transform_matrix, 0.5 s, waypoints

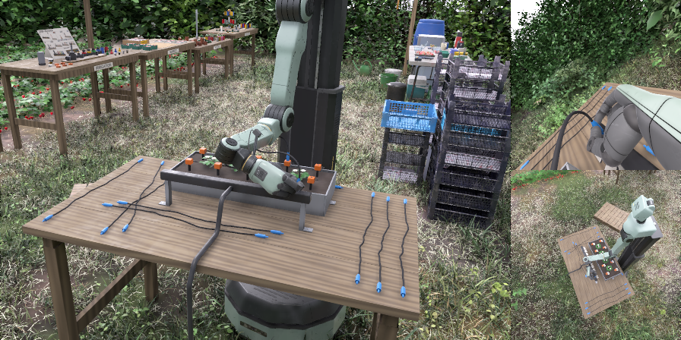R 407 231 918, -71 55 -44, 64 76 -8, 0, tips 22 43 128, 25 66 131, 8 54 76, -14 51 68. Base. Camera 1612 797 1507, -79 -48 -38, -53 84 3
matrix: -0.291 0.641 -0.710 0.407 0.340 0.763 0.550 0.231 0.894 -0.082 -0.440 0.918; gripper: 0.000; thumb: 0.022 0.043 0.128; index: 0.025 0.066 0.131; middle: 0.008 0.054 0.076; ring: -0.014 0.051 0.068
base: 0.000 0.000 0.000

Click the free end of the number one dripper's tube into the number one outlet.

matrix: -0.290 0.642 -0.710 0.407 0.340 0.763 0.550 0.230 0.895 -0.082 -0.439 0.910; thumb: 0.028 0.066 0.116; index: 0.030 0.043 0.115; ring: -0.014 0.052 0.068
